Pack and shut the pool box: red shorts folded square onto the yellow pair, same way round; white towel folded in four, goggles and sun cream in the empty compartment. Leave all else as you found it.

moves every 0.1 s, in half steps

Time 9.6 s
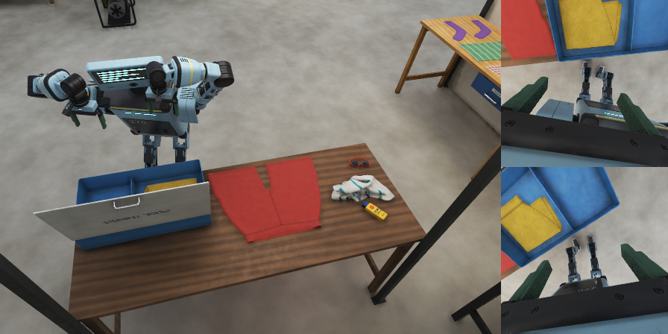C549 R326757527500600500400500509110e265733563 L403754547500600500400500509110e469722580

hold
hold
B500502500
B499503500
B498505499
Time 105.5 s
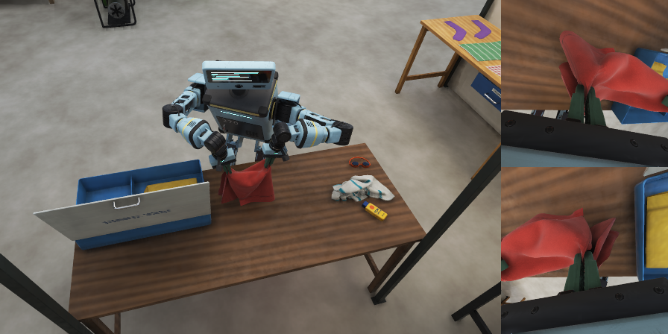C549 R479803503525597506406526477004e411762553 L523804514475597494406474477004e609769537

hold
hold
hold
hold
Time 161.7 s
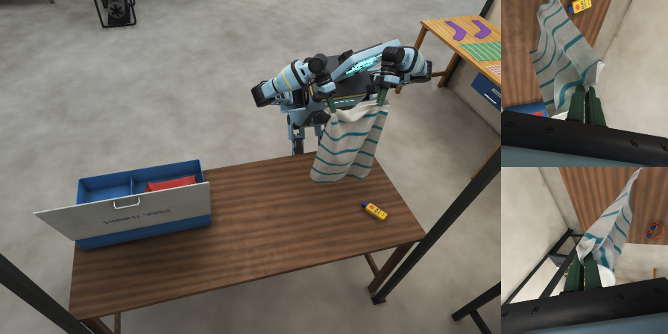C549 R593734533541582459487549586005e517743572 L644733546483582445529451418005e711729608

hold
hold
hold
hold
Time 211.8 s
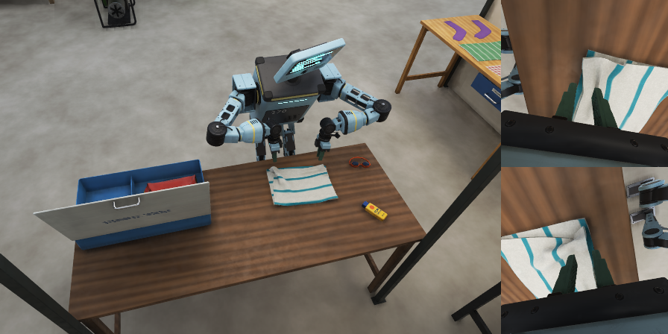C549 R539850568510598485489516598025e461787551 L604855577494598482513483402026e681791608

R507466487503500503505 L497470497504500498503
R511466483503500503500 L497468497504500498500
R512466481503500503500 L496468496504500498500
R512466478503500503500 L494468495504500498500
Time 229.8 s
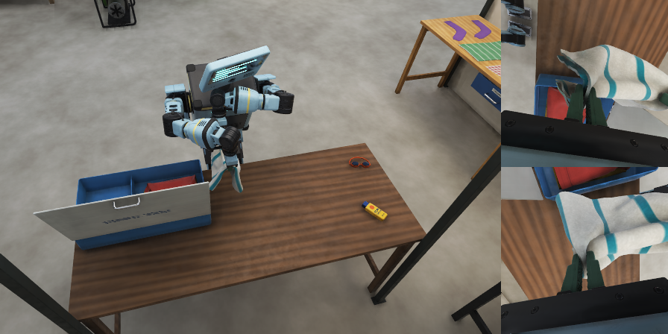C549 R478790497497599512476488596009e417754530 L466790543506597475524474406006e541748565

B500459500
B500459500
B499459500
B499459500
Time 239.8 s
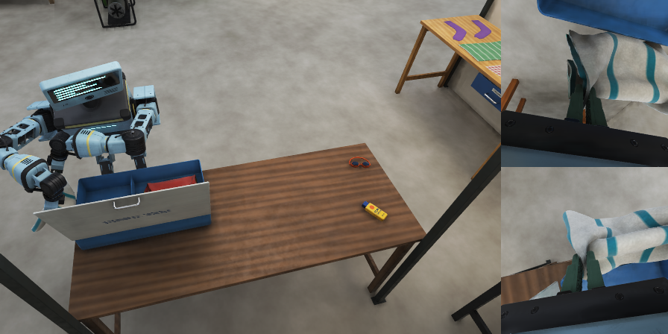C549 R288814451458591500478490597009e243756488 L276814497464590477527486405006e372770516

R529508507e523496502 L527506509
R534506510497500500500 L534506510
R539504511 L539506511
R540506510 L539506511
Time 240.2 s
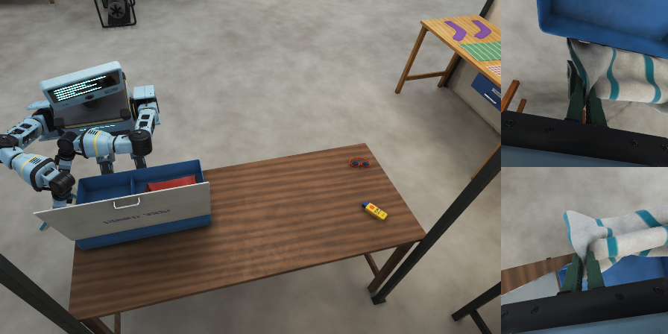C549 R295816453458591499478491597009e249756488 L283815499464590477527486405006e379771517

R539506508 L539506511
R536508508499498499500 L536508511
R533510509 L533510509
R530510509 L530512509
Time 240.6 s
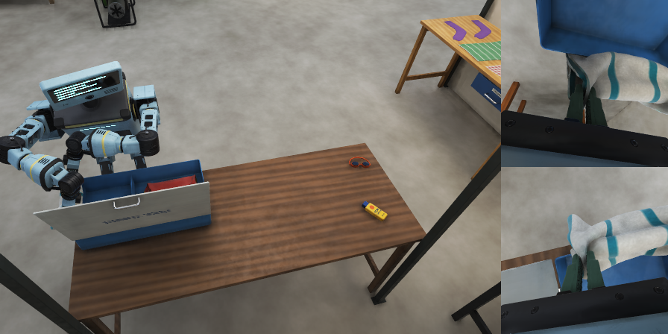C549 R303818455459591498477492597009e255758488 L291817501464590477527486405006e387772518

R530512509 L530514509
R530516509 L529516510e526502507
R529518507 L527516509
R527518506 L526516507
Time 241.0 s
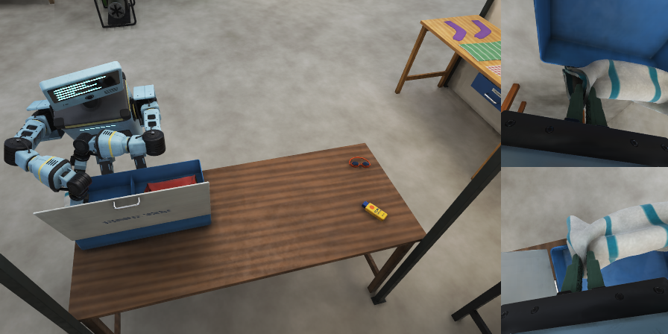C549 R309821457458591498477492597009e261760488 L297820503464590477527486405006e393774519

R527518506 L526520507
R526520507 L526520507
R527520509 L527520509
R527520506 L526520507
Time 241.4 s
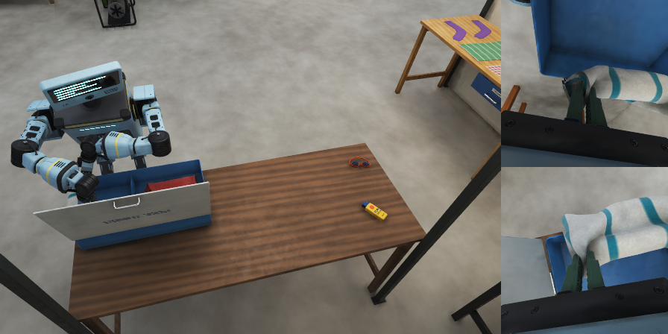C549 R315825458458591498477492597009e266763488 L303825504464590477527486405006e399776521

R524520506 L524520506501500501500
R523522505 L523522508
R524522506499500499500 L524524506503500500500
R523524508 L524524506
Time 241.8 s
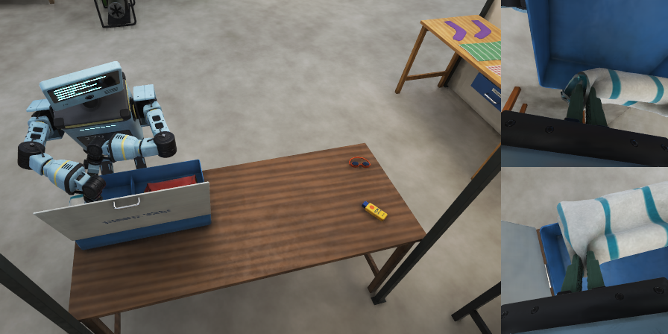C549 R320830459459591498477492597009e271766489 L308830505464591478527487404006e404780523

R521526506 L523524505
R523526505 L521524506
R523524505497500500500 L521526506
R523524505 L521524506503500500500
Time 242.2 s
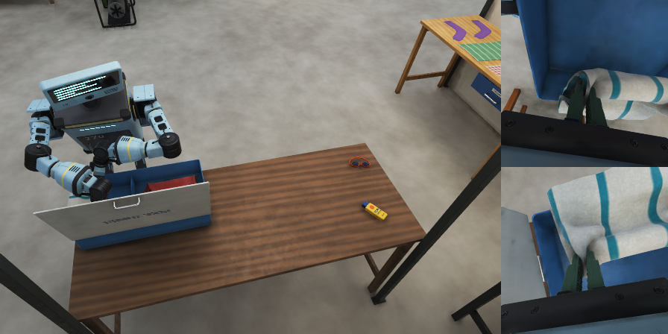C549 R325836461459591497478493597009e276770490 L313835507464591478527488404006e409783525

R523524505499498499500 L521524506
R521524506 L521526506
R521524506 L521526506e523508513
R523526505 L523524508503500500500
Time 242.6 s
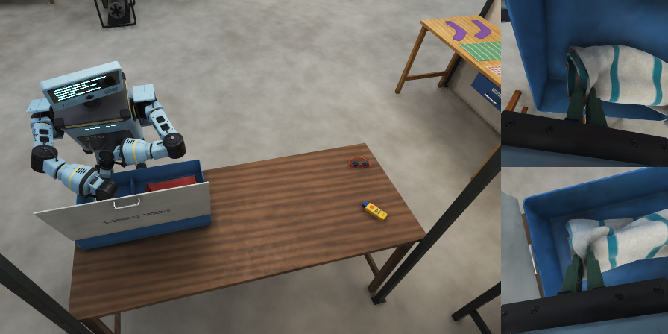C549 R329841462459591497477493597009e281774491 L317841508464591479527489404006e413786528

R523526505501500499500 L523524505
R521526506 L521526506
R520524505499500499500 L521526506501500499500
R520526505499500499500 L521526506503500497500
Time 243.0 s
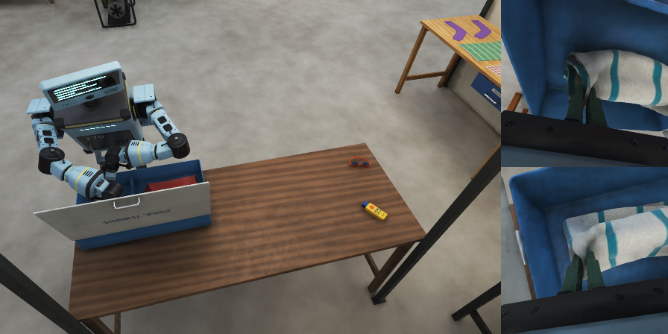C549 R334846463460592497477493597009e286778493 L322846509464591480526489404006e417789531

R523526505498500496500 L521526506503500497500
R523526505500500494500 L521524506504500496500
R523526505500500494500 L521524506504500496500
R521526506500500494500 L521526506504500496500
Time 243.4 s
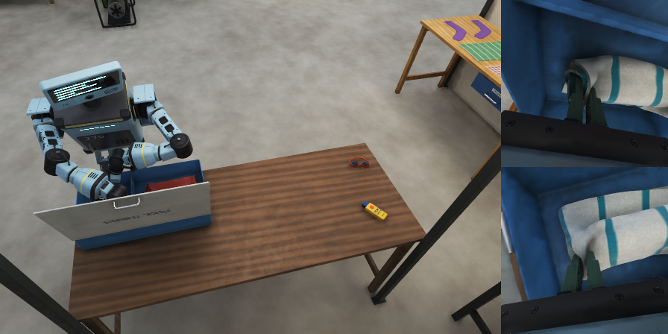C549 R339852464464593497477494597009e289783494 L327852510467593482526491404006e420792533

R521524506500498494500 L521526506504500496500
R513514501 L513516504
R504506501
hold
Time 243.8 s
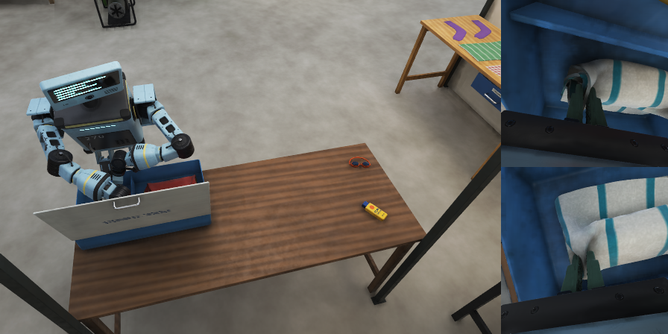C549 R341855465465594497476495597009e291785496 L329854511469594483526492404006e421793534

hold
hold
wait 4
R507502501500500497500 L506502503501502499500
R514504502 L513504507
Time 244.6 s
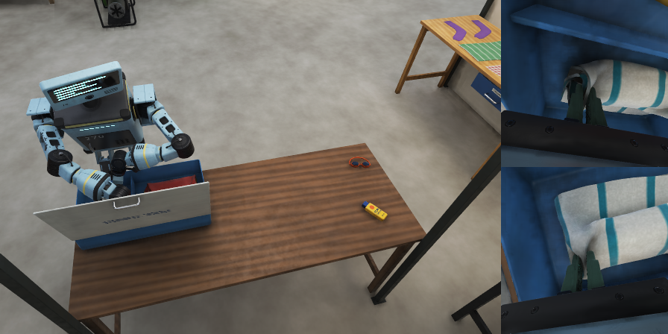C549 R342855465466594497476495597009e291785496 L330855511469594484525492404006e421793534

R516504504500500497500 L516504506503500497500
R514504502500500497500 L514504505
R513504501500500497500 L513504504504500498500
R511506502500500497500 L510506504506500497500
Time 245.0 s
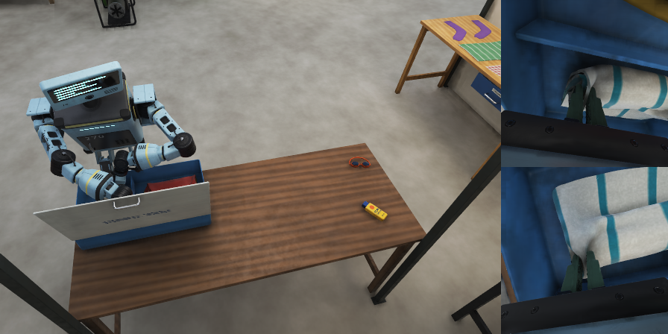C549 R345856466468595497476495597009e293786497 L333856512471595486525493403006e423793536

R510506501501500496500 L509506502504500496500
R508506500501500496500 L509506502504500496500
R507506501500500494500 L509506502504500496500e497492497
R509506502500500494500 L507506504
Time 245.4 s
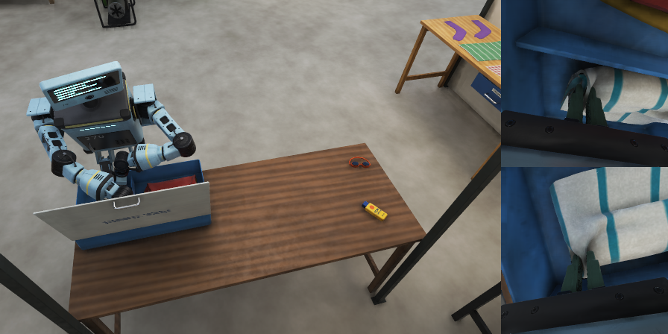C549 R347858466471596497476496597009e294787497 L335857512474596488525494403006e423792536

R507504501500500494500 L504506504503500497500
R507506501500500494500 L506506503506500497500
R504506498 L504506501506502497500
R503506500500500494500 L503506503504502496500
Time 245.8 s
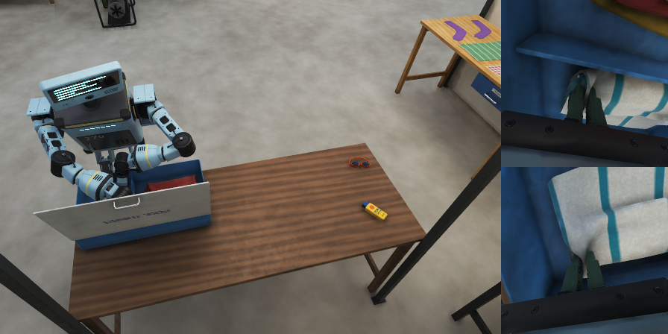C549 R348859466475597498476496597009e293788497 L336858513476597490524496403006e423792535

R503504500 L501504501503500497500
hold
hold
hold
R500500500500500500515 L499500501500500500516
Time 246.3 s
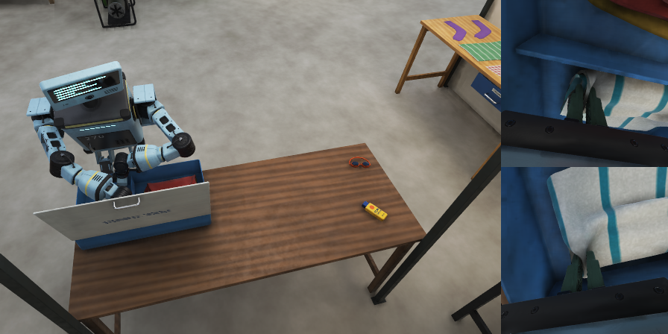C549 R348859466476597498476497597009e292788496 L336858513477597491525497403006e422792535

hold
hold
hold
hold
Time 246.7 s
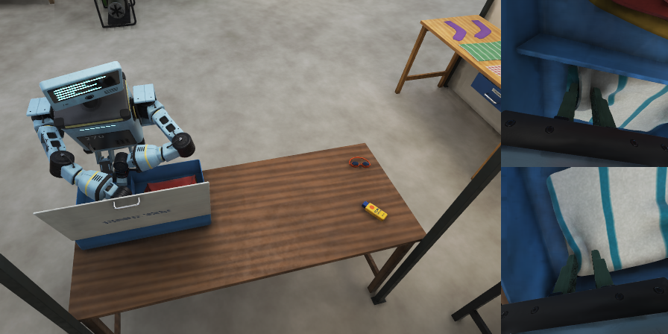C549 R348859466476597498476497597024e292788496 L336858513477597491525496403022e422792535

hold
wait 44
R501500499499500499500 L500500503501500499500
R501502496496498496500 L500502506504500496500
R500502494494498492500 L498504509505500494500
